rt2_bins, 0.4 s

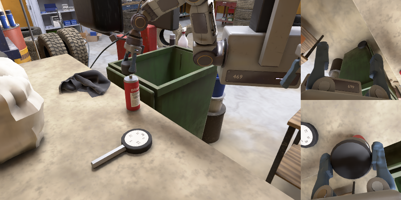R 101 -533 222, 22 -27 -94, -78 -63 -1, 67. L 368 -8 305, 0 0 -100, 0 -100 0, 72. Base. Camera 854 -291 527, -84 -17 -52, -18 98 -2

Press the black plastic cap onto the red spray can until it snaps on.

0 127 129 128 128 128 128 37 128 128 128 128 128 128 0 128 128 128
